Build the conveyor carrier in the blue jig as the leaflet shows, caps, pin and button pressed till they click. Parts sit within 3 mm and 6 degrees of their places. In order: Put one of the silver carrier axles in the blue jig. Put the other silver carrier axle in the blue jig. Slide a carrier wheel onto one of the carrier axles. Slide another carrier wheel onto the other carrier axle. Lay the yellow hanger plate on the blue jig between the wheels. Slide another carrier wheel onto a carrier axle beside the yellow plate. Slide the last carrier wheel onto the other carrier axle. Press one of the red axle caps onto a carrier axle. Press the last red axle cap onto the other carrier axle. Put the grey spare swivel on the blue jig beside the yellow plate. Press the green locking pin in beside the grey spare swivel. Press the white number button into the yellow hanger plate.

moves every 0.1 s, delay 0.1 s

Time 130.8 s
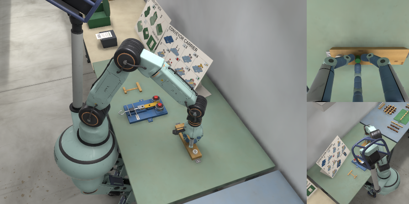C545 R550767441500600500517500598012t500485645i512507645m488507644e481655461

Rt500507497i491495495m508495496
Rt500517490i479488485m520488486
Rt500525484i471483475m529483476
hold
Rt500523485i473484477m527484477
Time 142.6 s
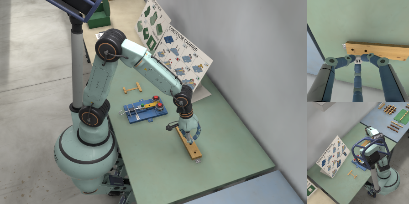C545 R547753438526595484519511598016t500485645i515509646m486508645e464647466

R469492539501498485500
R469497541505498491500
R469499543507498496500
R469500543508498500500
R468502542509498503500
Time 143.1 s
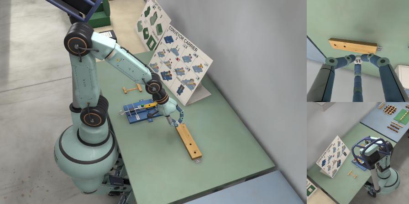C545 R530750460546588489518503598016t500485645i515509646m486508645e434643470

R469502543510498507500
R469502544510498511500
R470503544509498514500
R470504544507499517500
R470504544504499519500
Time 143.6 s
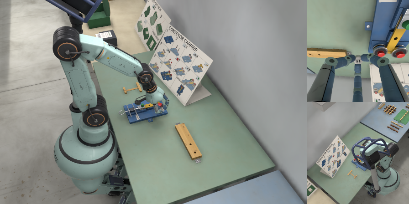C545 R513752483531595504516490598016t500485645i515509646m486508645e424643462

R472507543500499520500
R476513538496499520500
R482516528495499516500
R491516515
R497512505500500503500
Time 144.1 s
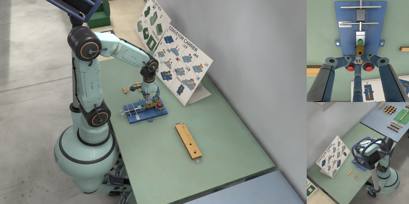C545 R499758502502600500517500599016t500485645i515509646m486508645e440643462

R499506501t500524485i467481473
hold
hold
R500503500
R501506500
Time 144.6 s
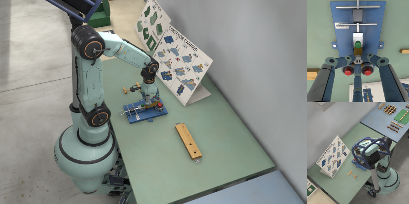C545 R499760502500600500517500598016t500485645i514509646m486508645e443643464

R501506500
R500505500
R500505500
R500505500
R500504500
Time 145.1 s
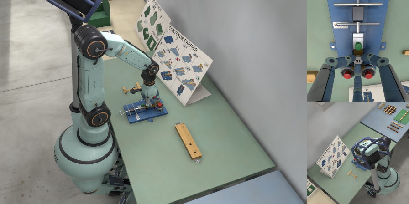C545 R499763502500600500517500598016t500485645i514509646m486508645e445643465

R500504500
R500505501
R500505500
R500505500i468481474m532484475
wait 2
R500503500
R500501500
R500499500
R500497500
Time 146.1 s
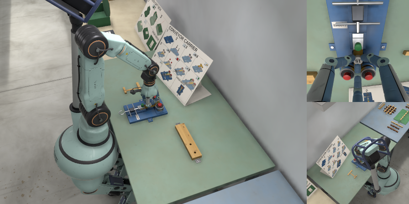C545 R499764502500600501517499598016t500484645i514508645m486508645e446643466

hold
hold
hold
R500499500t500513494i482489489m518491490
R500501500t500501500i499500500m501500500
